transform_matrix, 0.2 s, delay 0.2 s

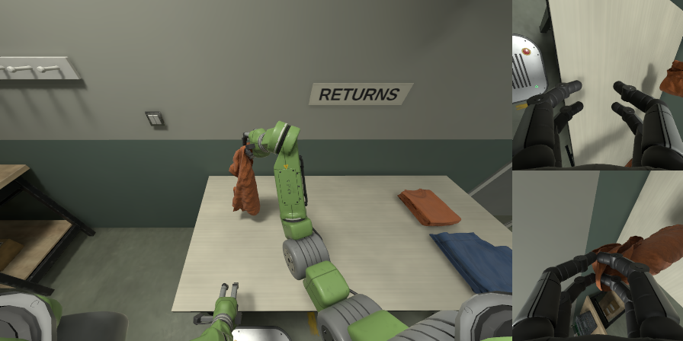R 664 25 513, 74 37 -57, -51 -25 -82, 0, tips 19 -8 144, 18 6 144, -18 8 144, -18 -8 145. L 253 92 127, 56 -1 -83, 83 0 56, 45, tips 19 30 147, 18 -31 147, -18 -30 147, -18 31 147. Base. Head 0 43. Camera 115 1 891, 73 0 -68, 0 -100 0
right matrix: 0.447 -0.506 0.738 0.664 -0.895 -0.253 0.368 0.025 0.000 -0.824 -0.566 0.513; gripper: 0.000; thumb: 0.019 -0.008 0.144; index: 0.018 0.006 0.144; middle: -0.018 0.008 0.144; ring: -0.018 -0.008 0.145
left matrix: 0.011 0.826 0.563 0.253 1.000 -0.003 -0.015 0.092 -0.011 0.563 -0.826 0.127; gripper: 0.045; thumb: 0.019 0.030 0.147; index: 0.018 -0.031 0.147; middle: -0.018 -0.030 0.147; ring: -0.018 0.031 0.147
base: 0.000 0.000 0.000
head: -0.001 0.752

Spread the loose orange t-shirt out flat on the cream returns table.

right matrix: 0.419 -0.575 0.702 0.645 -0.908 -0.270 0.320 0.012 0.005 -0.772 -0.636 0.452; thumb: 0.019 0.017 0.127; index: 0.018 -0.030 0.117; middle: -0.018 -0.032 0.116; ring: -0.018 0.031 0.116
left matrix: 0.010 0.827 0.563 0.253 1.000 -0.003 -0.015 0.092 -0.011 0.563 -0.827 0.127
